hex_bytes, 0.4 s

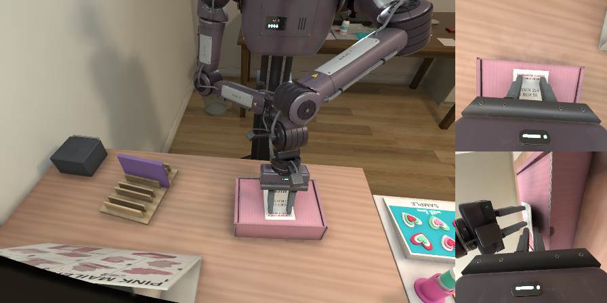R 143 556 431, -3 41 -91, 1 91 41, 8. L 125 563 350, -2 95 -31, -100 0 5, 36. Base. Camera 1498, -1 71 71, 100 2 0

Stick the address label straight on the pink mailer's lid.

8A789D5DF800800800EB076B8036F3800800800ABC800800800
